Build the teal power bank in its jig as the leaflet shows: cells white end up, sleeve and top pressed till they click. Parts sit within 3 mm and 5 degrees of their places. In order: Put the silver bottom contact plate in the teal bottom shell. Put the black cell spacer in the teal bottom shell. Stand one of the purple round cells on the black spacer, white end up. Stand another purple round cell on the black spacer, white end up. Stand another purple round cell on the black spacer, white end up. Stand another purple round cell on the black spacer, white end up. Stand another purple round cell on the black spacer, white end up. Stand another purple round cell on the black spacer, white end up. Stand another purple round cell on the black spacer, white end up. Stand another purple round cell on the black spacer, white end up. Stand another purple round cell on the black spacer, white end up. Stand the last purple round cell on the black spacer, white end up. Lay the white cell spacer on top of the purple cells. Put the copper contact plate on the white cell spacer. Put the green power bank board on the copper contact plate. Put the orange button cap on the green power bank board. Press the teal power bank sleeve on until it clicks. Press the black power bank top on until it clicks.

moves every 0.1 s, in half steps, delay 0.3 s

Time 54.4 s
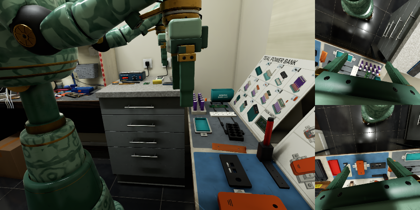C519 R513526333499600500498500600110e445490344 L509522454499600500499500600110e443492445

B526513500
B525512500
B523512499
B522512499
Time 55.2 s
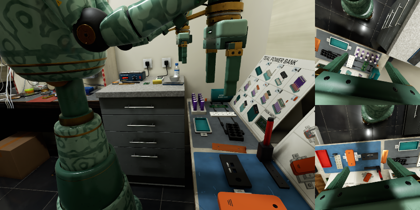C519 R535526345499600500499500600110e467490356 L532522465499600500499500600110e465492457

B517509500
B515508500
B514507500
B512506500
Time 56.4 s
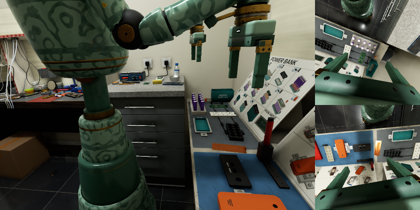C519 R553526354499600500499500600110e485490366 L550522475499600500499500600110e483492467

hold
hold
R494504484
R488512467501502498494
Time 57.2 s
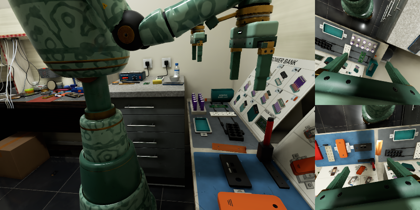C519 R553527351500600500499500600104e485491365 L551522475499600500500500600110e484492467

R470546416500506496500e475514468
R471548414500506496484e480512470
R470548416499506497500e484510471
R468548415497506497484e486506470
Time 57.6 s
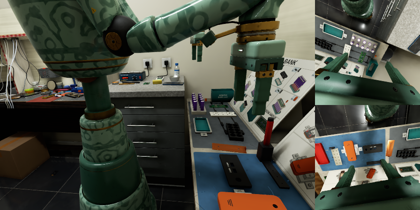C519 R547536335502600500504500600074e479495360 L551522475499600500500500600110e484492467

R470548416498506495500e489502469
R470548416500506496489e493500465
R469548413499506497500e497500460
R472546417497506497500e500498459
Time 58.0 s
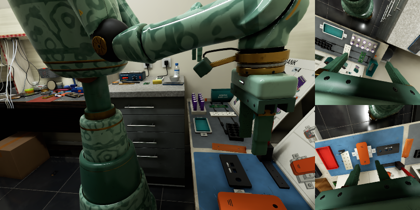C519 R540547315504600500508500600042e476497353 L551522475499600500500500600110e484492467

R476540429497506497500
R479534441499504497500
R487524464
R493516480
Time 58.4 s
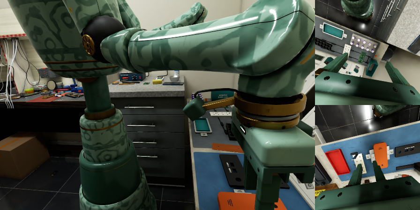C519 R534558297507600499513500599031e475496344 L551522475499600500500500600110e484492467

R497510492498502499500
R499506497
hold
hold
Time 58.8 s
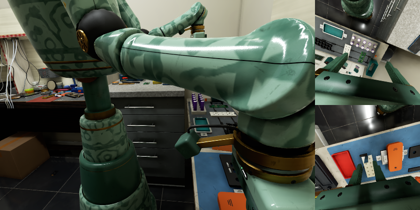C519 R531564287508600499515500599031e476495338 L551522475499600500500500600110e484492467

hold
hold
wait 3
R500518500501498498500
R501534498
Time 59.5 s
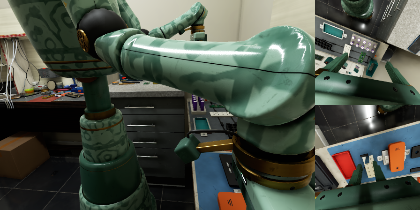C519 R531565287508600498516501599031e476495338 L551522475499600500500500600110e484492467

R502534496501498498500
R503524497
R502514501
R499506502e510496506
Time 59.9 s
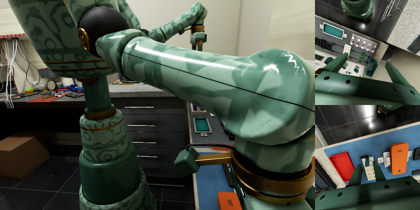C519 R531570287509600499515500599031e477494338 L551522475499600500500500600110e484492467

hold
hold
hold
R498500499500500500476
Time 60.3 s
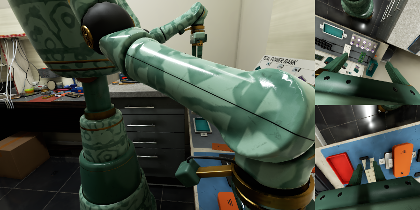C519 R531573287510600499514500599031e479493337 L551522475499600500500500600110e484492467

hold
hold
hold
R499490502
R498470504
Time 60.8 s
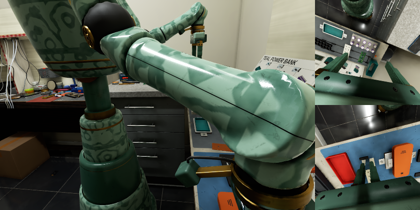C519 R531573287510600499514500599013e480493337 L551522475499600500500500600110e484492467

R501452518500492500500
R505444545502482501500
R505452570503474503500
R508474584503468503500e478514541
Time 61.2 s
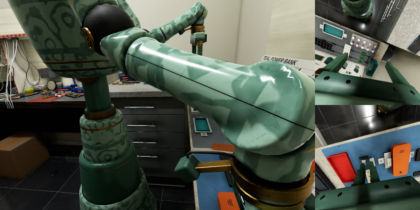C519 R531570287510600499514500599013e479493339 L551522475499600500500500600110e484492467

R510490591503464503500e478512536
R510498591503464503500
R510500591503464503500
R508500590503464503500
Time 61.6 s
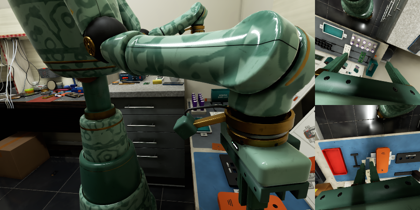C519 R532561300508600501496499600013e475497348 L551522475499600500500500600110e484492467

R510498591503464503500e489504532
R508498588502466505500e490502528
R508500590502466505500e493500527
R509498586501464503500e491500516
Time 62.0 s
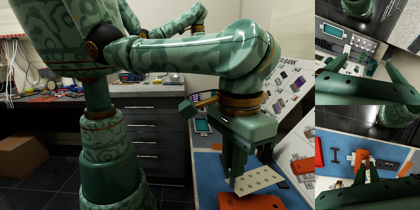C519 R534561321504600505468497595013e471498357 L551522475499600500500500600110e484491467

R510498591501464503500e492502508
R508500588500464504500e497502507
R507500587500464504500e503498508
R508498588501466503500e508496506
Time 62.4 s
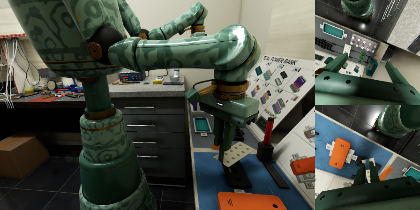C519 R536560338500600506447495585013e469499362 L551522475499600500500500600110e484491467

R508498590501466503500e514494508
R508498588500466504500e520492509
R510498589500464504500e527488513
R508498588500464504500e530484517
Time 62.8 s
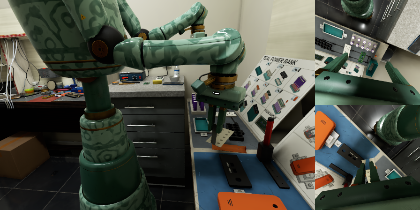C519 R538560360495600505424493564013e470498364 L551522475499600500500500600110e484491467

R509498586501464503500e534482517
R509502586499464502500e540478519
R510510580499468502500e543474522
R508518568499474502500e540470528
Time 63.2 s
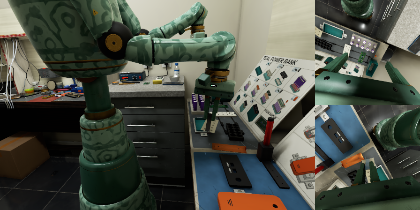C519 R540560380490599502410490541013e476496367 L551522475499600500500500600110e484492467

R506522548499482502500e533472525
R503522525502490501500e521482513
R501518507e509492504
R500510500e502496501
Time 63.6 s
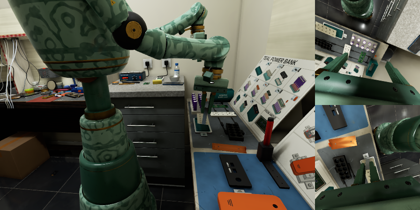C519 R542563397487599498402488518013e485490372 L551522475499600500500500600110e484492467

R498504499e500498500
hold
hold
hold
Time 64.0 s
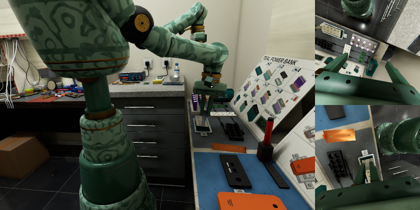C519 R543567400487599498402487514013e488487374 L551522475499600500500500600110e484492467

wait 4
R500502500
R501506498
R503508499
R502508501
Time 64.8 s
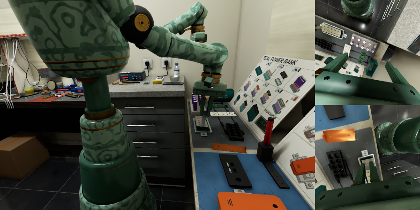C519 R543567400487599498402487514013e488487374 L551522475499600500500500600110e484492467

R502508501
R502506501
R504504502501500498500
R503504503502500496500
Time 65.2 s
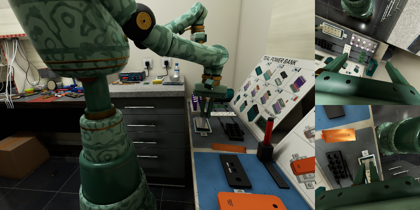C519 R543569400487599498402487514013e490485375 L551522475499600500500500600110e484492467

R501506503501500492500e490512492
R497508501502500490500e482520486
R494508498502500490500e476524485
R494508498501500492500e475522487
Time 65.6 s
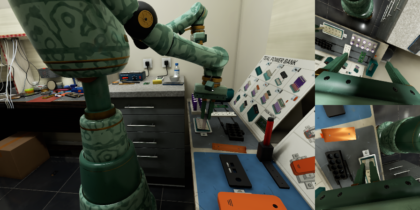C519 R544571401488599498402488514013e490484376 L551522475499600500500500600110e484492467

R494508498501500492500e476520490
R494506498503500493500e475518487
R494504500503500493500e483512489
Re492506494
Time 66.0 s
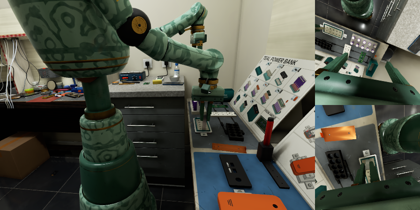C519 R543573400495600499401495514013e486489373 L551522475499600500500500600110e484492467

hold
hold
hold
R498500499500500500513
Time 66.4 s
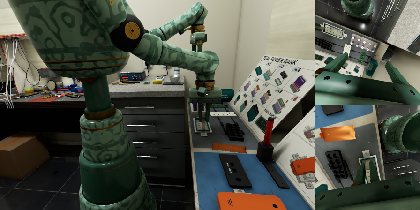C519 R542574400500600501401500514013e482491371 L551522475499600500500500600110e484491468

hold
hold
hold
R500490500
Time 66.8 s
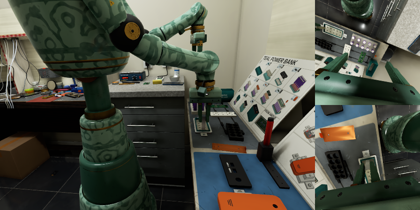C519 R542574400500600501401500514026e482492371 L551522475499600500500500600110e484491468

R500476500
R500462500e486508496
R500450500e486508498
R498444499e490508492
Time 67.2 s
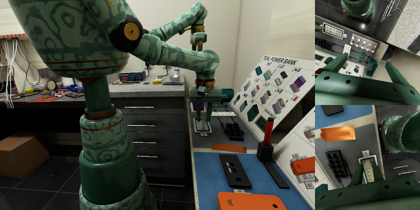C519 R542572400500600501401500514026e481492370 L551522475499600500500500600110e484491468

R500438500e492506494
R500448500e493504501
R498470499
R498488499
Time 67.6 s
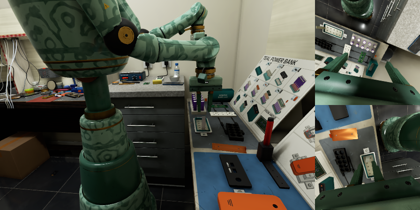C519 R542561400500600501401500514026e478494369 L551522475499600500500500600110e484491468

hold
hold
R500498500
Re503506499 L500498500e504504491
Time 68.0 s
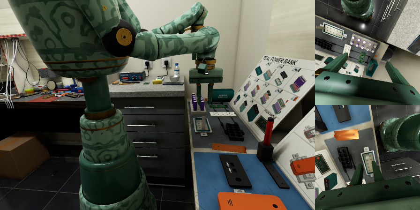C519 R542555400500600501401500514026e477495368 L551522475499600500500500600110e484492467

R500498500e503514497 Le506508481
Re503522493 Le509512473
R500500500e505520493 L498500499e509512473
Re503514497 Le507506479
hold
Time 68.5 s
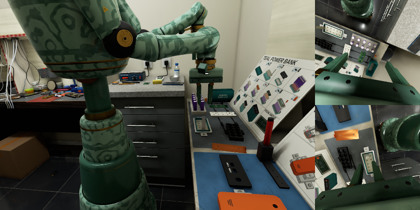C519 R542555400500600501401500514026e477496368 L551522475499600500500500600110e485492466

hold
hold
hold
L500498500
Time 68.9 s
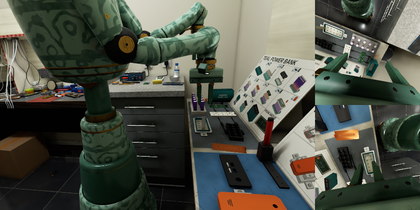C519 R542555400500600501401500514026e478499367 L551522475499600500500500600110e486494461

L509494499502508496500
L521486496502520490500
L534478492503532484500
L542472487506544481500
L545472482509558480500
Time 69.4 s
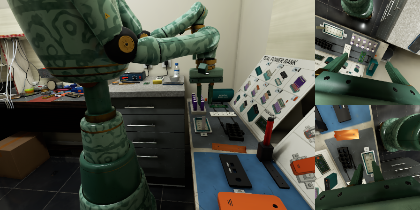C519 R542555400500600501401500514026e478499367 L552521475500600500502500600110e486494462

L539478475510568482500e511494576
L526492470513576486500e507490587
L509512469513582490500e501484596
L489532476514584497500e497480601
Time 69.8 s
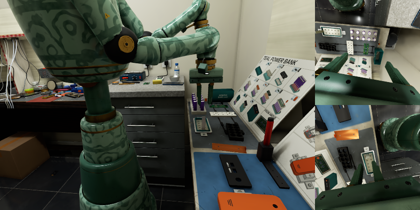C519 R542555400500600501401500514026e478499367 L561516472514599502534493594110e488494473

L469552487513582505500e493474599
L452568501510578513500e487470597
L437574517508568516500e484468591
L430572527506556518500e482468579
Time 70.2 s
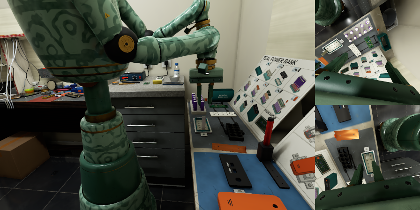C519 R542555400500600501401500514026e478499367 L563518466522598502580481557110e490490493

L429566535505546519500e483468567
L437556536503536519500e485472552
L450540531500524515500e488478538
L468524519498514510500e493486523
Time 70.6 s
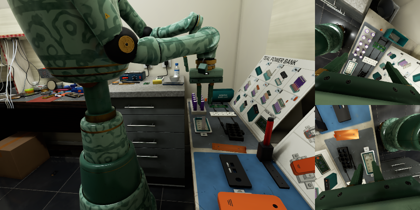C519 R542555400500600501401500514026e478499367 L551534469512599500599488508110e486484512

L485510509
L495502502
hold
hold
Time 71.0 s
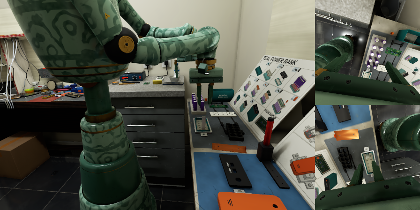C519 R542555400500600501401500514026e478499367 L540544475501600500599499487110e484479521

hold
L500498500
R498498499e502506496 Le504502502
Re504514495 Le505508504
Re505522493 L498498499e506514507
R500498500e508526490 Le507516509
